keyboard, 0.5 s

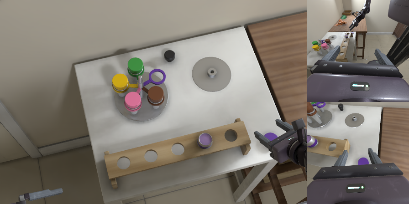R 329 1231 446, -38 65 66, 87 0 50, 64. L -205 1036 164, 90 32 29, 27 12 -96, 110. Base. Camera 1323, 0 92 40, 100 0 0

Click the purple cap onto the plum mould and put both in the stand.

R> d20 f33 s6 e3 L> d1
